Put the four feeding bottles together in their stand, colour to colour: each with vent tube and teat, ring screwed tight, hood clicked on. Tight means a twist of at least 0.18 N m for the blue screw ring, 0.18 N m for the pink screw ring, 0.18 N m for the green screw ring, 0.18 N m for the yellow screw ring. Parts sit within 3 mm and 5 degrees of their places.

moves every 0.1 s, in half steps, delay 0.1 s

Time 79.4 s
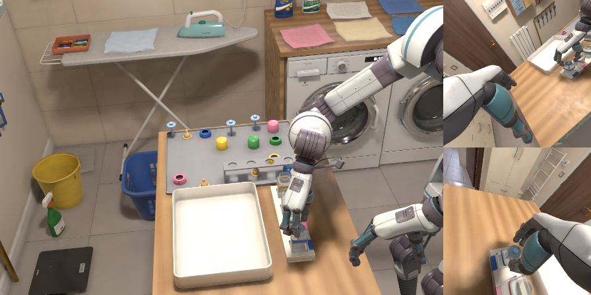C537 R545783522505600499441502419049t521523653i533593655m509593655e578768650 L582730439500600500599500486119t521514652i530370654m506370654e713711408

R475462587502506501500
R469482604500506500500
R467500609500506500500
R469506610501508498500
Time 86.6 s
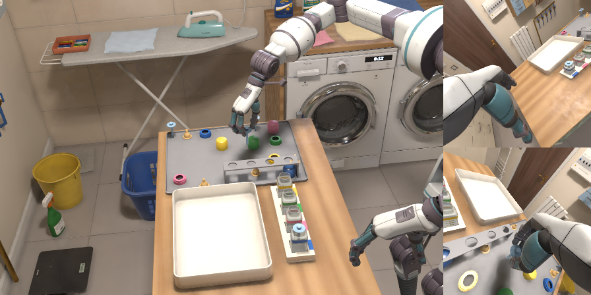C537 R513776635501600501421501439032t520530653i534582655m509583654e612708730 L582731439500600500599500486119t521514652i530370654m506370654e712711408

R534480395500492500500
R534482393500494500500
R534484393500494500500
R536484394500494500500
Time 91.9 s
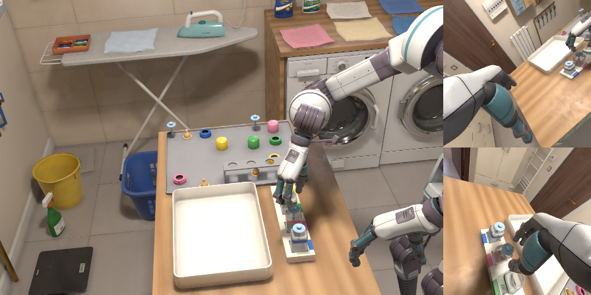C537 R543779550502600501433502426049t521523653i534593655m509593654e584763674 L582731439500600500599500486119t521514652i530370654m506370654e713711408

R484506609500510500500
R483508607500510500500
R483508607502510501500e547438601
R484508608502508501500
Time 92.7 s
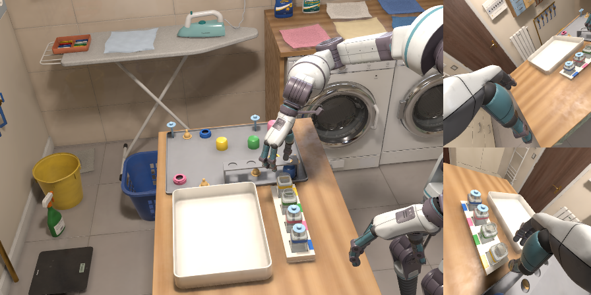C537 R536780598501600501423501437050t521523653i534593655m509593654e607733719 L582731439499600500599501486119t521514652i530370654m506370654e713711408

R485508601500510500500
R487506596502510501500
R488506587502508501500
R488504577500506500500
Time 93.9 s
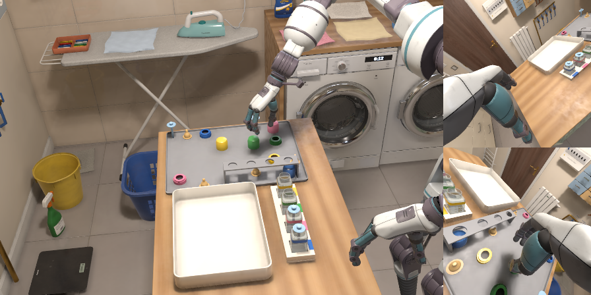C537 R527785659501600500412501452050t521523653i534593655m509593654e616655728 L582730439499600500599500486119t521514652i530370654m506370654e713711408

R482508609500510500500
R486510608502508501500
R485510606502508501500
R488516587500508500500
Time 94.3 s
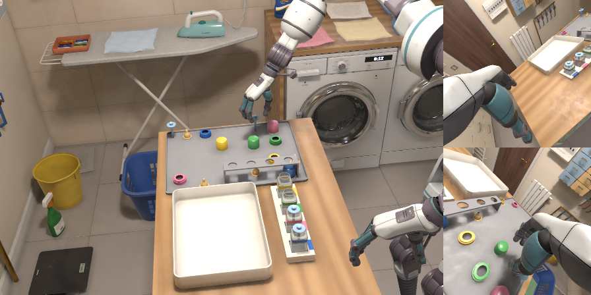C537 R524786682500600500409500458050t521523653i534593655m509593654e614645723 L582731439500600500599500486119t521514652i530370654m506370654e713711408

R490526558501506498500
R497526531
R498512512
hold
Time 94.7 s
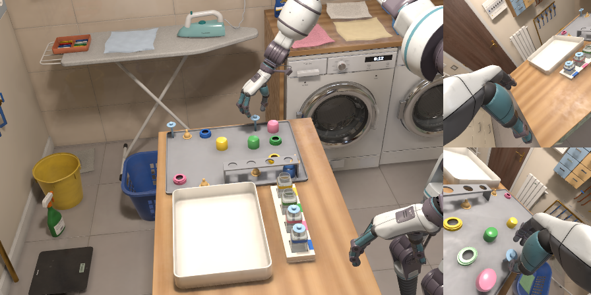C537 R523791693501600500408501461050t521523653i534593655m509593654e610645721 L582731439500600500599500486119t521514652i530370654m506370654e713711408

hold
hold
hold
hold
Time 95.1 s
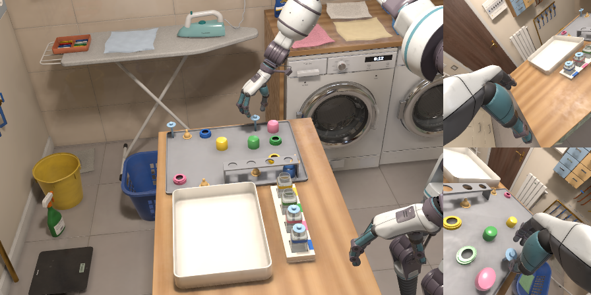C537 R523790693501600501408501461050t521523653i534593655m509593654e610645721 L582731439500600500599500486119t521514652i530370654m506370654e713711408

R498502499
hold
hold
hold
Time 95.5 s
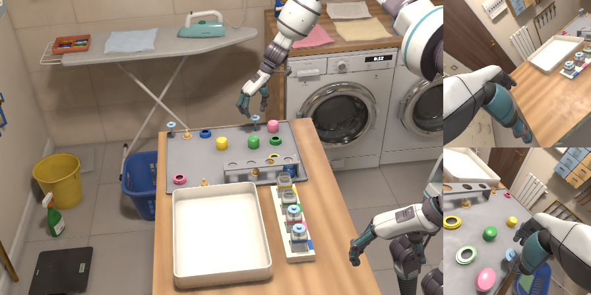C537 R522791693501600501408501461050t521523653i534593655m509593654e610645721 L582731439500600500599500486119t521514652i530370654m506370654e713711408

R500514500
R502528501500502500500
R502536501
R499530502
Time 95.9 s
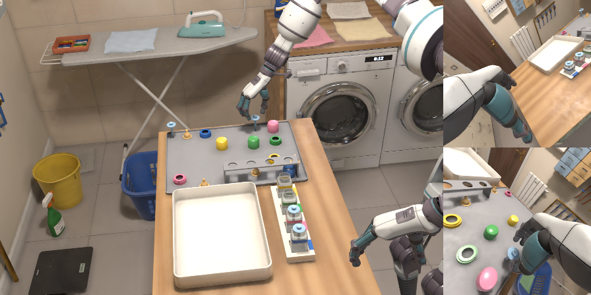C537 R523795692501600501408501462050t521523653i534593655m509593654e612651724 L582731439500600500599500486119t521514652i530370654m506370654e713711408

R499520502
R500508500
R501502498
hold
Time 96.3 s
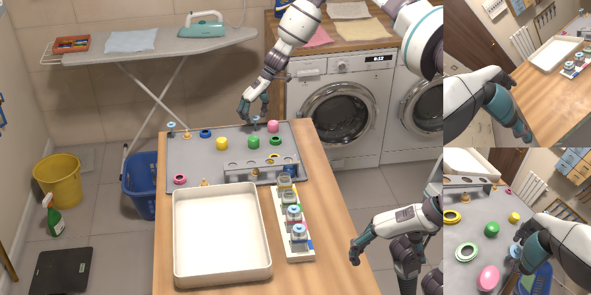C537 R523798693501600501408501462050t521523653i534593655m509593654e612654726 L582730439500600500599500486119t521514652i530370654m506370654e713711408

hold
R499500502t500503500i500496499m500498500
Rt500506500i500493499m500495500
Rt500509500i500490500m500492500
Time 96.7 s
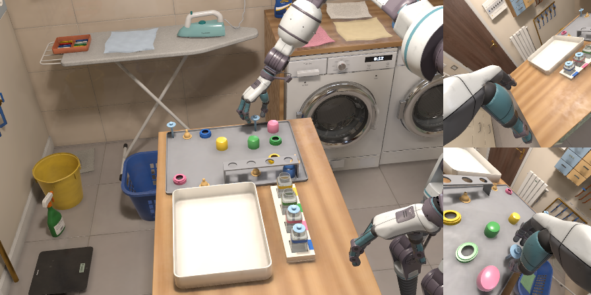C537 R523798693501600501408501462045t521526653i534590654m509591654e612655726 L582731439500600500599500486119t521514652i530370654m506370654e713711408

Rt500511500i500489500m500490500
Rt500510500i500494500m500489500
Rt500501499i499500499m500500499
R500498500t501501499m500502499
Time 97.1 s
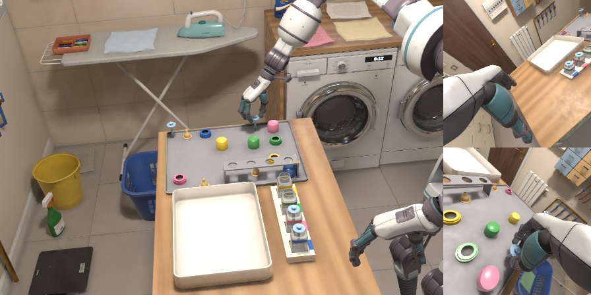C537 R523798693501600501408501462031t521531654i534583655m509583655e612655726 L582731439500600500599500486119t521514652i530370654m506370654e713711408

R500482500
R500466500t501505499i500497500m500498500
R501458498
R501462498
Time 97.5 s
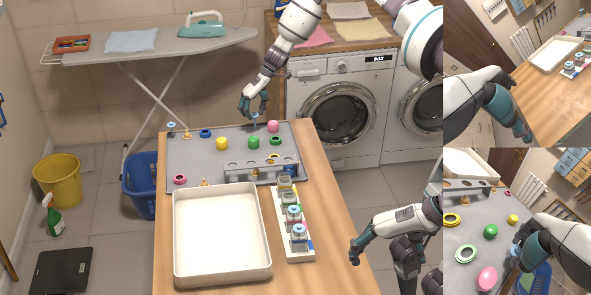C537 R523792693501600501408501462032t522532653i534584655m509585654e612648723 L582730439500600500599500486119t521514652i530370654m506370654e713711408

R501476498
hold
hold
hold
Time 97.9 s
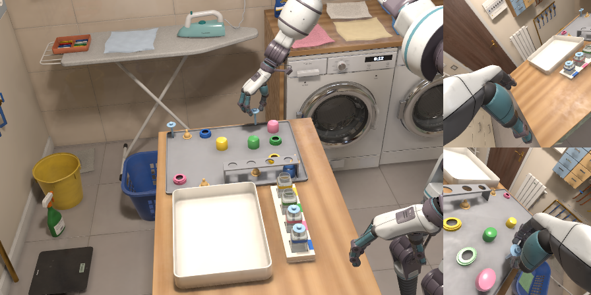C537 R523789693501600501408501462032t522532653i534584655m509585655e611644721 L582731439500600500599500486119t521514652i530370654m506370654e713711408

R499500502
hold
R501492485500498500500
R507480460500496500500
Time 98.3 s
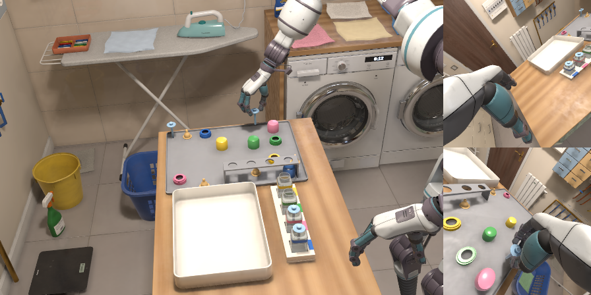C537 R523789692501600501408501462032t522532653i534584655m509585655e611644721 L582731439500600500599500486119t521514652i530370654m506370654e713711408

R511470431500494500500
R515466410500494500500
R517466395500492500500
R517468389499492502500e516526519
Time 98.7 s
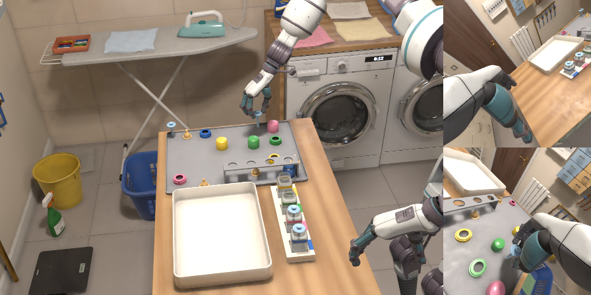C537 R525783677501600501409501458032t522532653i534584655m509585655e615644723 L582731439500600500599500486119t521514652i530370654m506370654e713711408

R517474389500492500500e506532517
R516476391500492500500e497538514
R517478389498490499500
R517478389497490501500
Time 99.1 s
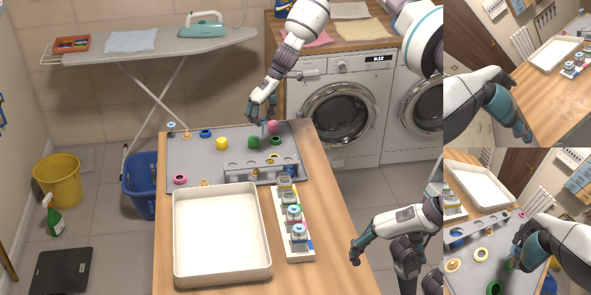C537 R529777651501600501412501452032t522532653i534584655m509585655e616653727 L582731439500600500599500486119t521514652i530370654m506370654e713711408

R517478389499490502500
R519480389500492500500t499504499
R516482408498492499500
R510488440
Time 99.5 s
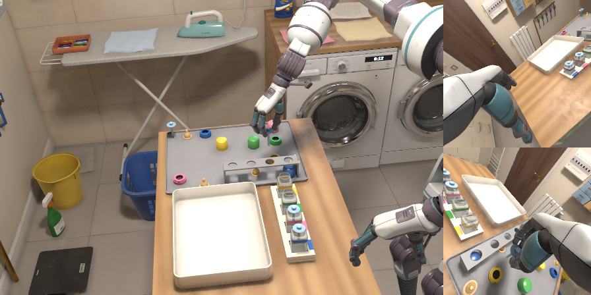C537 R532773628500600501416501446032t521532653i534584655m509585655e612671730 L582731439500600500599500486119t521514652i530370654m506370654e713711408

R504492461e495572507
R504494467500498500500
R505494470e508620507
R504492472499496502500e515642501
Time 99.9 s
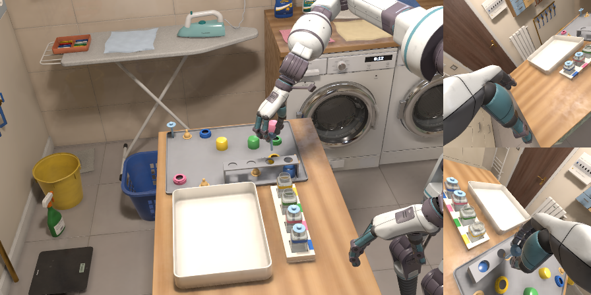C537 R533771621500600501416501445032t520532653i534584655m509585655e612690732 L582730439500600500599500486119t521514652i530370654m506370654e713711408

R505494470e511638494
R509498465500498500500t501504500m500498499
R508488445500496500500
R511488433500494500500
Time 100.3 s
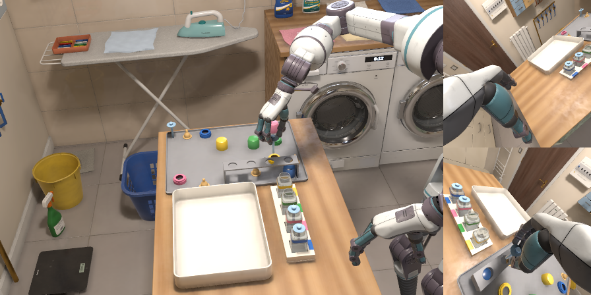C537 R535769613500600500418500443032t521531653i534584655m509584654e612716728 L582730439500600500599500486119t521514652i530370654m506370654e712711408

R512488423500494500500
R514484409502492501500
R517484395502492501500
R518488387500492500500
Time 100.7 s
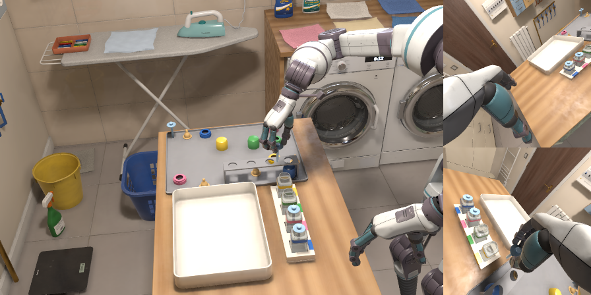C537 R538766594500600501421500439032t521532653i534584655m509584654e601739713 L582730439500600500599500486119t521514652i530370654m506370654e712711408

R518496385500490500500
R518502387500490500500
R518508398500492500500
R515518422500494500500
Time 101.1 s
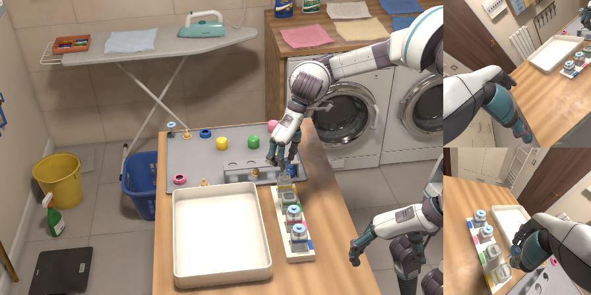C537 R541766571500600501425501434032t521532653i534584655m509584654e589754691 L582731439500600500599500486119t521514652i530370654m506370654e712711408

R509524450
R504516478
hold
hold
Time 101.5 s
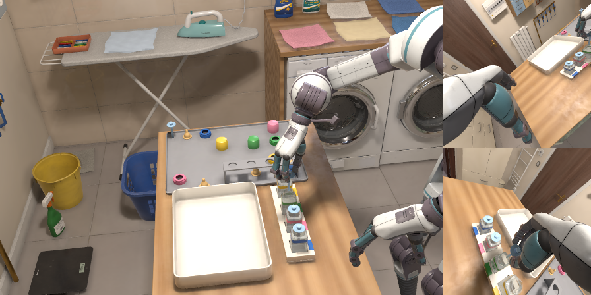C537 R543769564500600501426501433032t521532653i534584655m509584654e587758685 L582731439500600500599500486119t521514652i530370654m506370654e713711408

hold
hold
R501518498501498498500
R501536498503498497500
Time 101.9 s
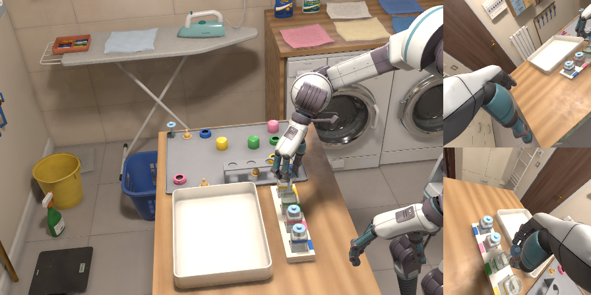C537 R543771564500600501426501432032t521532653i534584655m509584654e587758685 L582731439500600500599500486119t521514652i530370654m506370654e713711408

R501554498
R498560499
R500560500
R500550500
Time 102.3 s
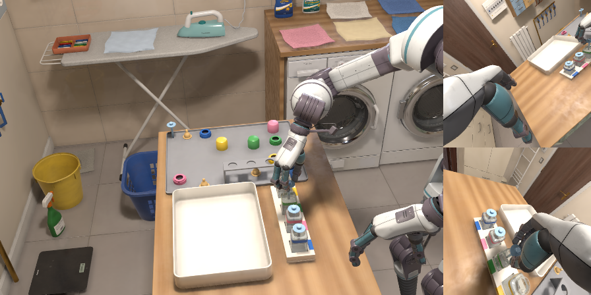C537 R543783564501600503427503432032t521532653i534584655m509584654e591762686 L582731439500600500599500486119t521514652i530370654m506370654e713711408

R500536500
R500526500
R500514500
hold
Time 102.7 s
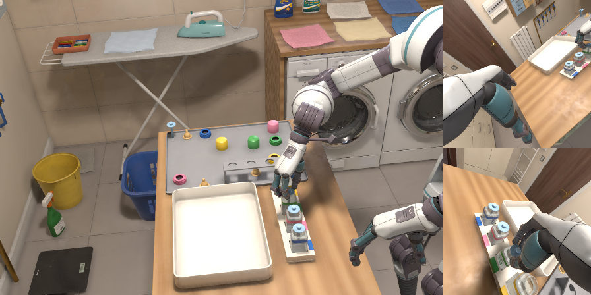C537 R543788564501600502427502432032t521532653i534584655m509584654e593763686 L582730439500600500599500486119t521514652i530370654m506370654e713711408

hold
hold
Rt501503500m500499500
R500500500502502501500t500501500i500499500
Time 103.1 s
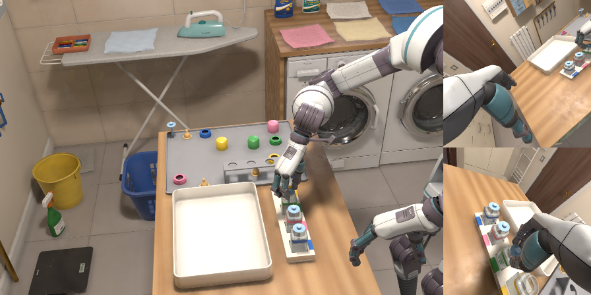C537 R543788564501600502427502432032t521531653i534583655m509584654e594763686 L582731439500600500599500486119t521514652i530370654m506370654e713711408

Rt500499500i500501500m500501500
R500502500500500500500
Rt500499500i500501500m500501500
R500500500t500499500i500502500m500502500
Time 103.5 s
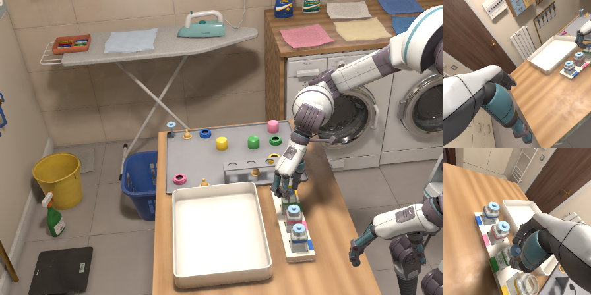C537 R543789564501600503426503433035t521530654i534585655m509586654e594763686 L582731439500600500599500486119t521514652i530370654m506370654e713711408

Rt500497500i500504500m500503500
Rt500494500i500506500m500506500
Rt500496500m500504500
hold
hold
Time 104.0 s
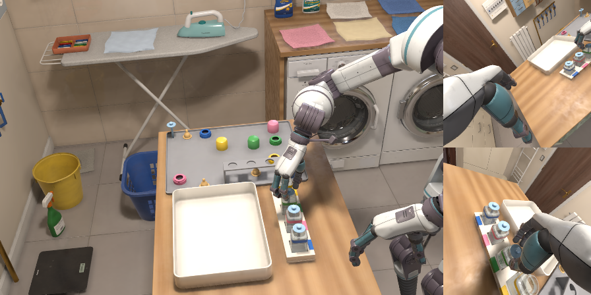C537 R543788564501600503426503433044t521526654i534590655m509591654e594763686 L582731439500600500599500486119t521514652i530370654m506370654e713711408

Rt501500500
R499496502
R496476505t501497500i500502500m500502500
R489456513
R467454537500502500500m500502500
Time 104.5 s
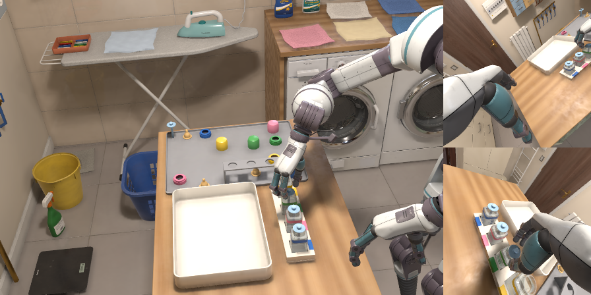C537 R542784565501600503426502433048t522524654i534592655m509592654e592761687 L582730439500600500599500486119t521514652i530370654m506370654e713711408

R444466562500506500500
R431484579500506500500
R430494582498506499500
R427502584500506500500
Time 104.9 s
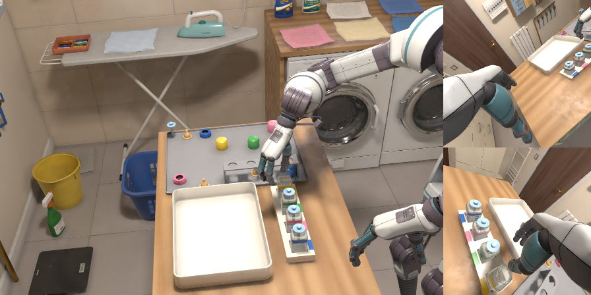C537 R529779580501600503424502435050t522523654i534593655m509593654e593753697 L582731439500600500599500486119t521514652i530370654m506370654e713711408

R428504582500508500500
R428506582500508500500
R428506582500508500500
R428504582499506502500
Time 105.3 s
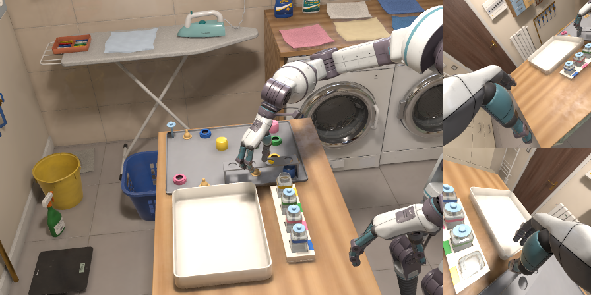C537 R514780597502600502420503440050t522523654i534593655m509593654e596746705 L582731439500600500599500486119t521514652i530370654m506370654e713711408

R428506582499506502500
R427506584499506502500
R428506582500508500500
R428506582500508500500
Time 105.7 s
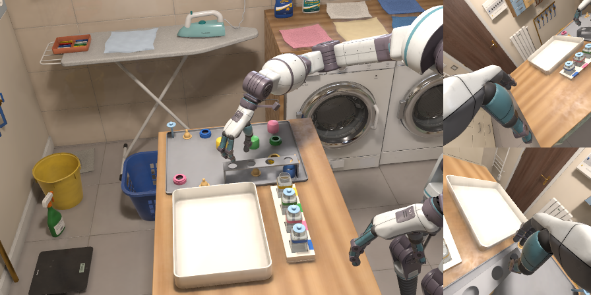C537 R498782614502600502418502443050t522523654i534593655m509593654e598740709 L582731439500600500599500486119t521514652i530370654m506370654e713711408

R428504582499508502500
R430506582501506503500
R428506582501506503500
R428506582499508502500
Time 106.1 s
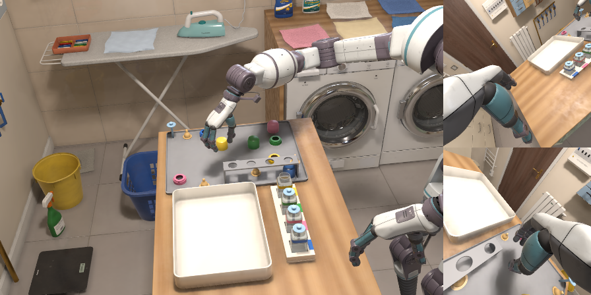C537 R483783632501600502415502447050t522523654i534593655m509593654e597738710 L582731439500600500599500486119t521514652i530370654m506370654e713711408

R428506582499508502500
R428506582500506500500
R428506582502506501500
R428506582501508503500
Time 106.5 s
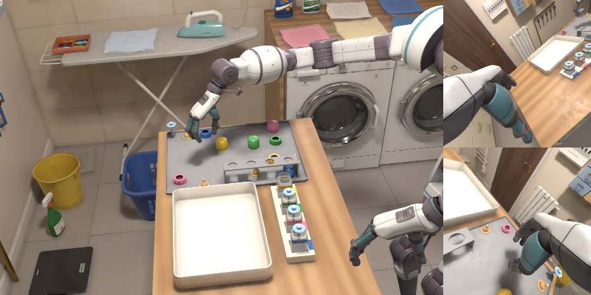C537 R468784649502600501413502451050t522523654i534593655m509593654e592738707 L582730439500600500599500486119t521514652i530370654m506370654e713711408

R429506580501508503500
R429506580501506503500
R428506582501506503500
R428506582501508503500
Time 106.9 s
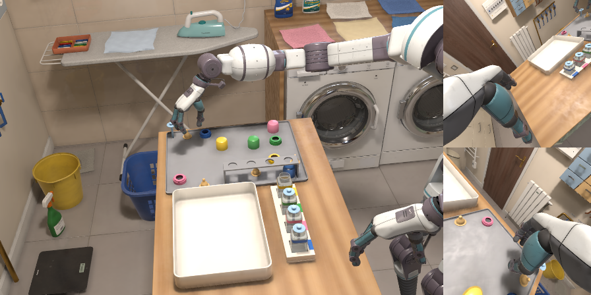C537 R453786666501600500410501456050t522523654i534593655m509593654e585738699 L582730439500600500599500486119t521514652i530370654m506370654e713711408

R428506582502508501500
R429506580502506501500
R433506575501506503500
R447516559501506503500
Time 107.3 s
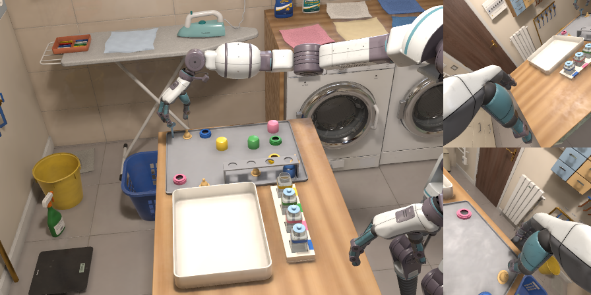C537 R438787684501600499408501460050t522523654i534593655m509593654e571732686 L582731439500600500599500486119t521514652i530370654m506370654e712711408

R466526538
R482520519
hold
R497500501504502501500
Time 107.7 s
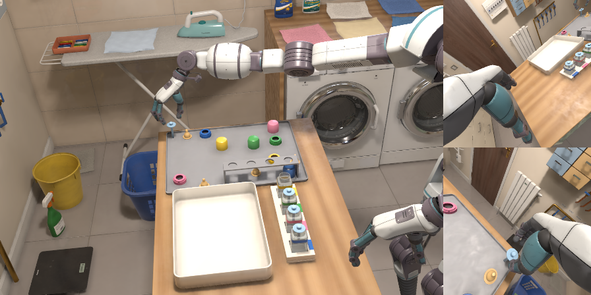C537 R433791689501600499408500461050t522523654i534593655m509593654e565727678 L582731439500600500599500486119t521514652i530370654m506370654e713711408

hold
hold
R498512499502498501500
R498528499
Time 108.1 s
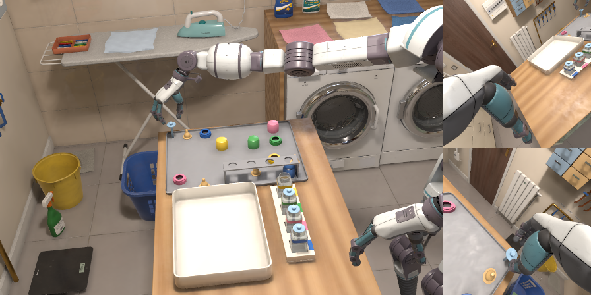C537 R433791689500600500408501461050t522523654i534593655m509593654e565727678 L582730439500600500599500486119t521514652i530370654m506370654e713711408

R499534497502500501500
R500530500
R501520503
R500510500
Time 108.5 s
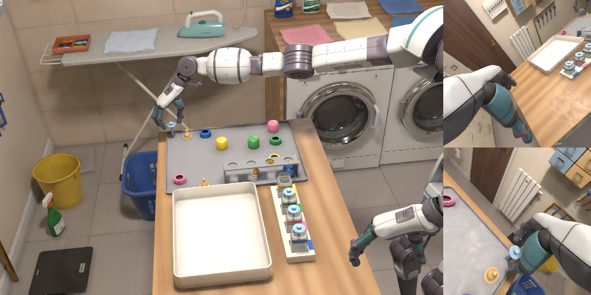C537 R433798689500600501408501461050t522523654i534593655m509593654e564728676 L582731439500600500599500486119t521514652i530370654m506370654e713711408

hold
hold
Rt500503500i500497500m500498500
Rt500507500i500494500m500495500
Rt500510500i500491500m500492500
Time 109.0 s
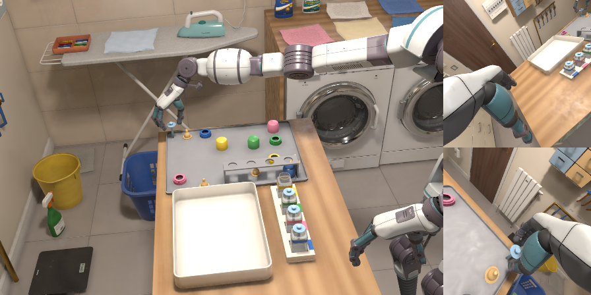C537 R433798689500600501408501461049t522523654i534592655m509593654e564728676 L582731439500600500599500486119t521514652i530370654m506370654e713711408

Rt500511500i500490500m500490500
Rt500506500i500494500m500489500
Rt500500499i499499500m500499500
Rt500504498i499499499
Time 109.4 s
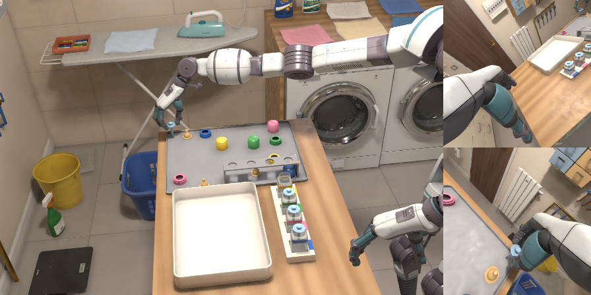C537 R433798689500600501408501461032t522531654i534583655m509583655e564728676 L582731439500600500599500486119t521514652i530370654m506370654e713711408

hold
R500496500t500507499i500497499m500498499
R500480500t500505500m500496499
R500464500
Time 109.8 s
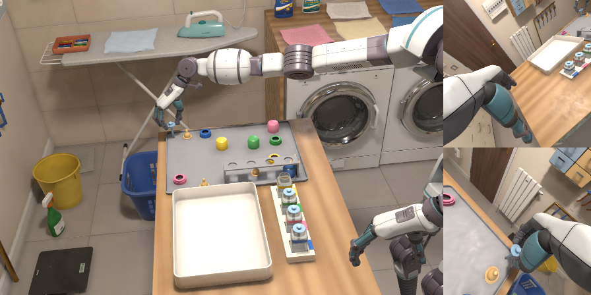C537 R433798689500600501408501461032t521532653i534584655m509585655e564728676 L582731439500600500599500486119t521514652i530370654m506370654e713711408

R501458503
R501464503
R500478500
hold
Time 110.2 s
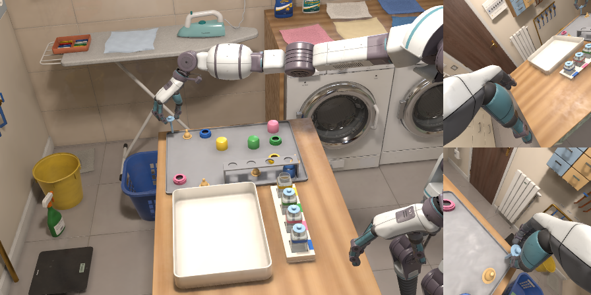C537 R433790689500600501408501461032t521531654i534583654m509584655e565727679 L582730439500600500599500486119t521514652i530370654m506370654e713711408

hold
hold
R517492483500498500500e529518537
R540482462500496500500e556536566
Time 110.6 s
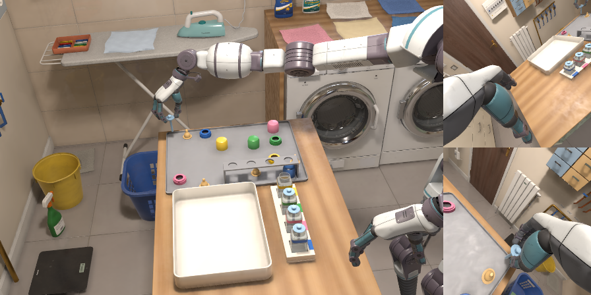C537 R433789689500600501408501461032t521531654i534583654m509584655e567728682 L582731439500600500599500486119t521514652i530370654m506370654e713711408

R565482443500494500500e574542582
R575480432499494502500
R581484424498492499500
R580484419498492499500
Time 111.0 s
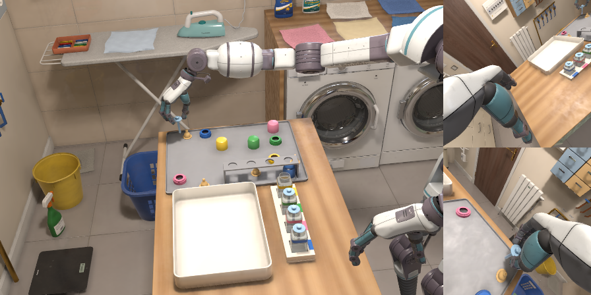C537 R446785676499600503409500458032t521531654i534583654m509584655e583736699 L582730439500600500599500486119t521514652i530370654m506370654e713711408

R580484419498492499500
R581484422496492499500
R580482426497492497500
R580482426499492497500
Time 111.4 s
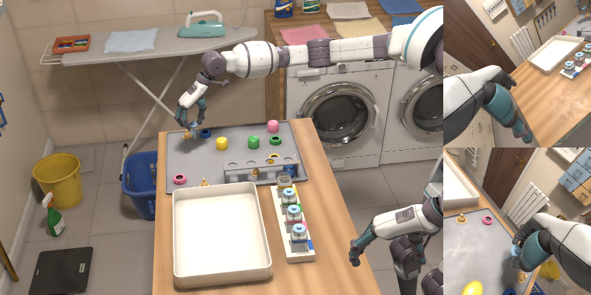C537 R463782660498600502412500453032t521532654i534583654m509584655e594735709 L582731439500600500599500486119t521514652i530370654m506370654e713711408

R579482423498492499500
R579482421498492499500
R581482422499492497500e522478526
R581482424501492498500
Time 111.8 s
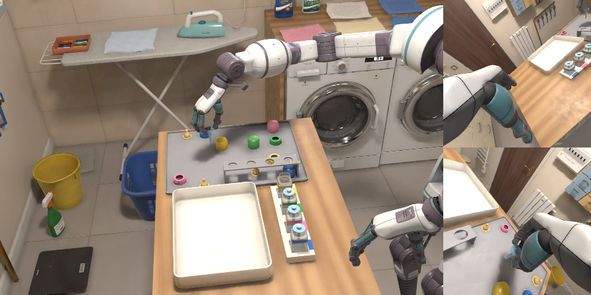C537 R480778643498600503414500448032t521532654i534583654m509584655e600731716 L582731439500600500599500486119t521514652i530370654m506370654e713711408

R581480424500492500500
R581482424498492499500
R579482423499492497500
R579482423499492497500
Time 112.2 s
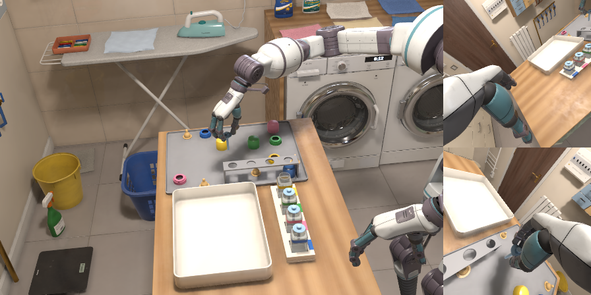C537 R497774628497600503417500444032t521532654i534583654m509584655e603729718 L582731439500600500599500486119t521514652i530370654m506370654e713711408

R579482423500492500500
R580480426500492500500t502505499
R581480424501490498500
R579482423501490498500
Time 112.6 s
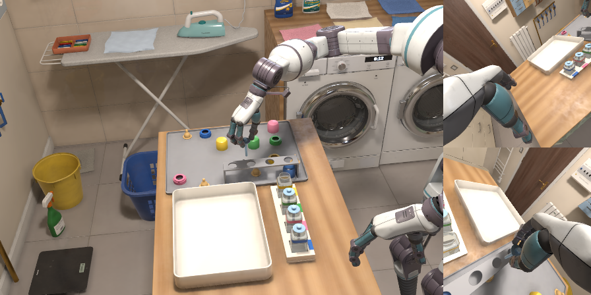C537 R514770612497600503421500439031t522532654i534583654m509584655e602731717 L582731439500600500599500486119t521514652i530370654m506370654e713711408

R579484423500492500500
R578484425500492500500
R578486425500492500500
R577494429501492498500
